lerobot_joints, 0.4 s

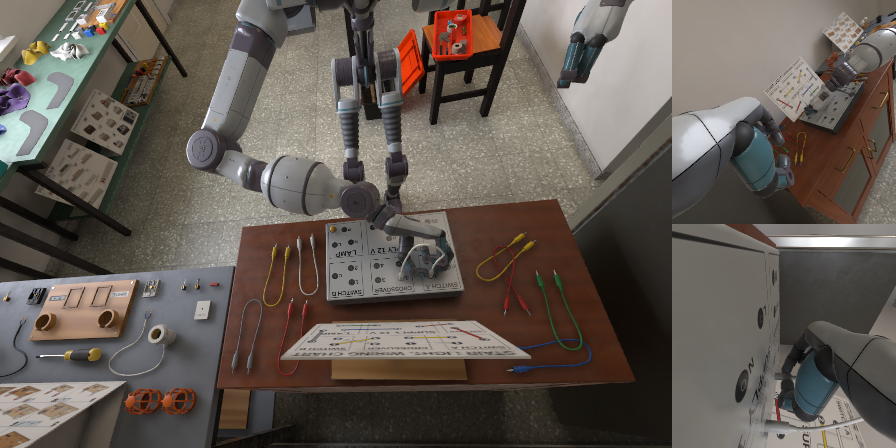R joints 81 34 -77 105 16 -25 -14, 781 97 68, 85 16 -50, -9 98 17, 0, tips 20 41 133, 27 68 136, 9 55 78. L joints -14 74 63 137 94 -69 5, 479 384 321, 15 -8 -98, -85 50 -17, 8, tips 24 -38 133, 26 -78 135, 9 -54 93. Torso joints 464. Base. Camera 1030 -27 799, -49 -12 -86, 3 99 -16
{"right_j1.pos": 81.2, "right_j2.pos": 34.2, "right_j3.pos": -77.5, "right_j4.pos": 104.9, "right_j5.pos": 15.7, "right_j6.pos": -25.1, "right_j7.pos": -13.9, "right_grip.pos": 0, "right_thumb_x.pos": 19.7, "right_thumb_y.pos": 41.1, "right_thumb_z.pos": 133.1, "right_index_x.pos": 27.4, "right_index_y.pos": 68.4, "right_index_z.pos": 135.6, "right_middle_x.pos": 8.9, "right_middle_y.pos": 55.5, "right_middle_z.pos": 78.2, "left_j1.pos": -13.5, "left_j2.pos": 73.8, "left_j3.pos": 63.0, "left_j4.pos": 136.7, "left_j5.pos": 93.7, "left_j6.pos": -68.6, "left_j7.pos": 5.1, "left_grip.pos": 7, "left_thumb_x.pos": 23.7, "left_thumb_y.pos": -38.0, "left_thumb_z.pos": 133.5, "left_index_x.pos": 26.5, "left_index_y.pos": -78.4, "left_index_z.pos": 135.4, "left_middle_x.pos": 8.6, "left_middle_y.pos": -54.3, "left_middle_z.pos": 92.9, "t1.pos": 464.2, "forward.pos": 0.0, "left.pos": 0.0, "turn_left.pos": 0.0}

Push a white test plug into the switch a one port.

{"right_j1.pos": 82.3, "right_j2.pos": 38.7, "right_j3.pos": -77.8, "right_j4.pos": 113.9, "right_j5.pos": 16.2, "right_j6.pos": -30.0, "right_j7.pos": -11.5, "right_grip.pos": 7, "right_thumb_x.pos": 20.8, "right_thumb_y.pos": 35.8, "right_thumb_z.pos": 133.1, "right_index_x.pos": 25.9, "right_index_y.pos": 76.0, "right_index_z.pos": 135.4, "right_middle_x.pos": 8.9, "right_middle_y.pos": 55.0, "right_middle_z.pos": 82.2, "left_j1.pos": -13.4, "left_j2.pos": 73.8, "left_j3.pos": 63.2, "left_j4.pos": 136.7, "left_j5.pos": 93.8, "left_j6.pos": -68.7, "left_j7.pos": 5.1, "left_grip.pos": 7, "left_thumb_x.pos": 23.9, "left_thumb_y.pos": -38.6, "left_thumb_z.pos": 133.0, "left_index_x.pos": 25.7, "left_index_y.pos": -78.4, "left_index_z.pos": 135.4, "left_middle_x.pos": 8.6, "left_middle_y.pos": -54.9, "left_middle_z.pos": 93.2, "t1.pos": 463.0, "forward.pos": 0.0, "left.pos": 0.0, "turn_left.pos": 0.0}
